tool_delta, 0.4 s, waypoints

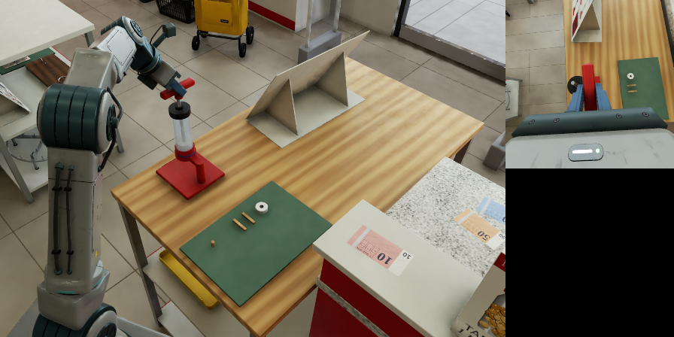R -190 689 970, 38 85 37, 70 0 -72, 21. Camera 1044, 0 71 71, 100 0 0

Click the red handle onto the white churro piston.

R505490503500500500479
